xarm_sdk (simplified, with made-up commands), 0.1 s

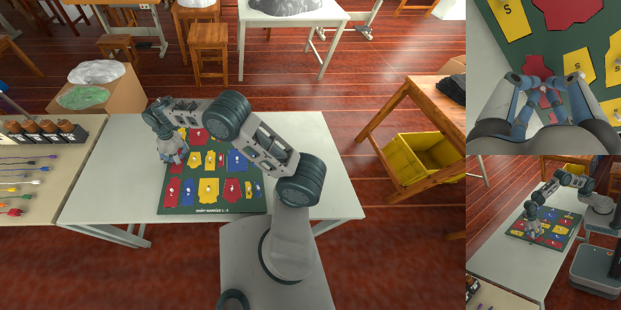R 476 380 36, 1 0 -100, -93 -38 -1, 21, tips 0 -20 158, 19 0 157, 0 20 158, -20 0 157. Base. Head -4 56. Camera 11 158 718, 56 -4 -83, -7 -100 0
arm.set_servo_cartesian([475.7, 379.7, 35.6, -179.7, 0.0, -67.7])
arm.set_gripper_position(113)
arm.move_thumb(0.0, -20.5, 157.6)
arm.move_index(18.7, 0.0, 157.3)
arm.move_middle(0.0, 19.9, 158.2)
arm.move_ring(-20.5, 0.0, 157.3)
base.move(0.0, 0.0, 0.0)
head.move(-4.0, 55.9)

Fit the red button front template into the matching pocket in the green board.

arm.set_servo_cartesian([475.1, 378.3, 51.7, -179.7, 0.0, -67.7])
arm.set_gripper_position(167)
arm.move_thumb(0.0, -25.7, 157.6)
arm.move_index(24.3, 0.0, 157.3)
arm.move_middle(0.0, 25.2, 157.4)
arm.move_ring(-25.0, 0.0, 157.3)
